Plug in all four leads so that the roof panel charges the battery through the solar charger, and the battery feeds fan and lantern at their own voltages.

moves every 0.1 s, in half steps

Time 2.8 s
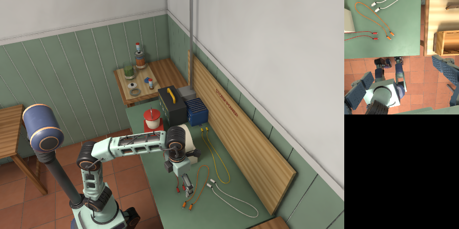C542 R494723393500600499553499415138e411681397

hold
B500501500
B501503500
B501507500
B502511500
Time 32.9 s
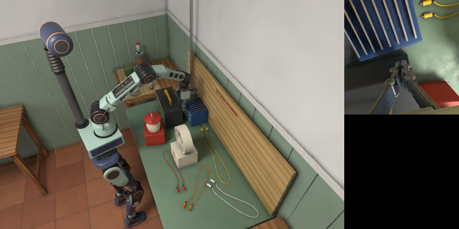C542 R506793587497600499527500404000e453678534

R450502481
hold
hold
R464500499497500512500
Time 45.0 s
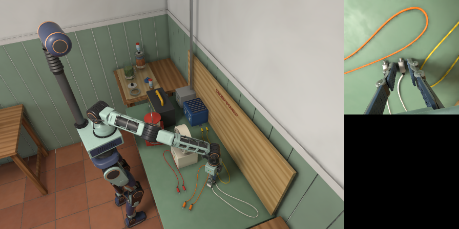C542 R546826457503600498557500582030e461730471

R500516500500498500470
hold
hold
hold
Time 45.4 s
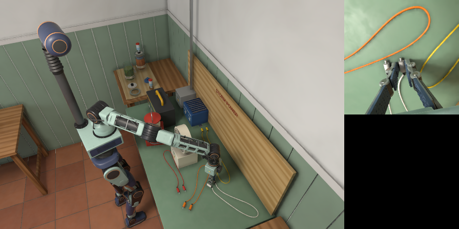C542 R545826456503600497557501582013e461731471

hold
hold
hold
hold
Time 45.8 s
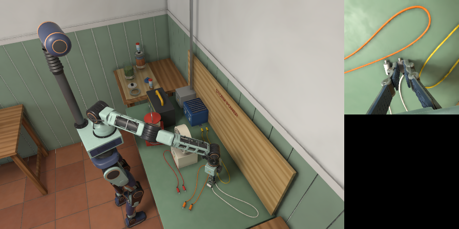C542 R546826456503600497557501582012e461731471

R501488514502504498500
R499462530502512498500
R493444554500524500500
R486446583500536502500
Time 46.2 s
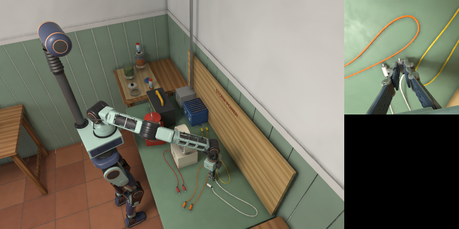C542 R545821460504600498562499578012e459721469

R485462601500542502500
R486476611502544502500
R486488613502544502500
R485494615500544502500e512470545
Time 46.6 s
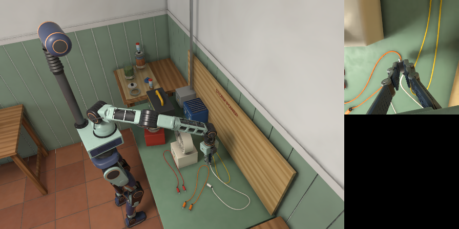C542 R542814486502600497585500552012e461708476

R486496613500542502500
R487500615502540500500
R486502613500540500500
R484504613500540500500
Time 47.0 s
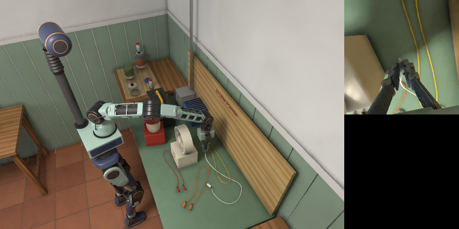C542 R539814508501600496596500527012e464703488

R480504611502540502500
R474504610502542502500
R466502609500544500500e504484561
R458500607500544500500e501480558
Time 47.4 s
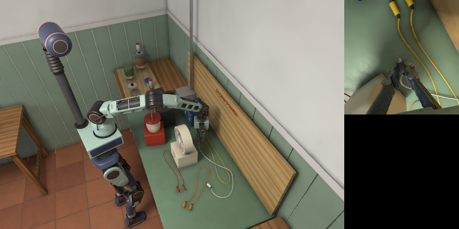C542 R533815535500600496600500492012e466700502

R448496602500546500500e495472558
R441494597500550502500e491470557
R433492592500552502500e487466557
R429492590502552502500e483464559
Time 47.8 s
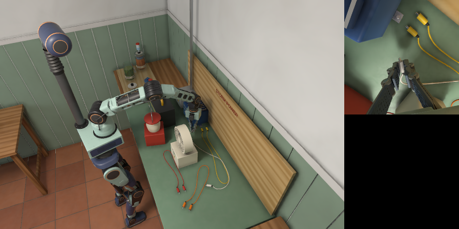C542 R522814554499600496592500461012e464693515

R431490592500552502500e480468562
R439492595500552502500e482480565
R448496602500552500500e483490571
R458500605500550500500e485502573
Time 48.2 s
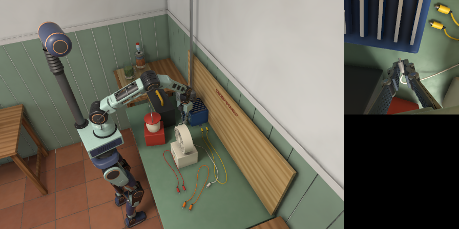C542 R507812575497600497570500429012e460688530

R468506608500548502500e487516575
R472514602500544502500e489526571
R480516583500536500500e491526557
R487512557500526498500
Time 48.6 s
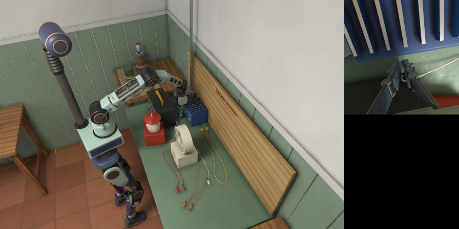C542 R500814597496600498542500409012e457693546

R491508529502514500500
hold
R500500500
hold
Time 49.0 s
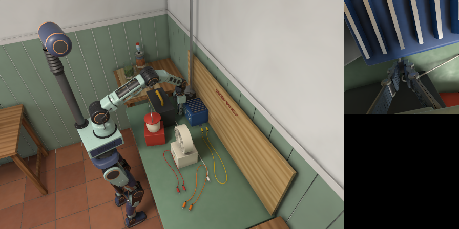C542 R499815603496600499533500406012e457694548

R504500500
R516500499
R528500499500502500500
R526502500
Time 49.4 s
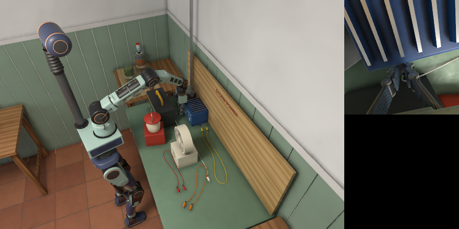C542 R501815603496600499533500406012e458696548

R518502504
R512506505
R512508505498500498500
R516504505
